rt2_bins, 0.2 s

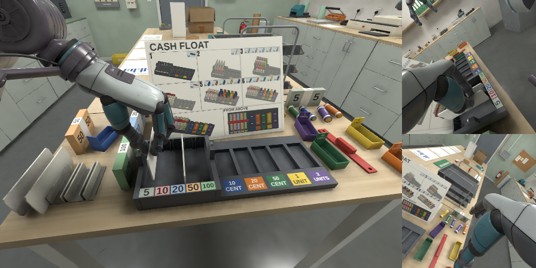R 595 -490 358, 0 0 -100, 100 0 0, 119, tips 21 -14 152, 30 130 154, 6 130 155. L 541 60 127, 0 -6 -100, -1 100 -6, 0, tips 21 -47 153, 30 -66 154, 6 -66 154. Base. Head -7 39. Camera 267 -10 369, 78 -9 -62, -12 -99 0

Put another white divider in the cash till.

0 128 128 128 128 128 128 0 128 128 128 128 128 128 128 128 128 127 127 118 130 126 128 255 128 128 128 128 128 128 128 128 128 128 128 128 128 128
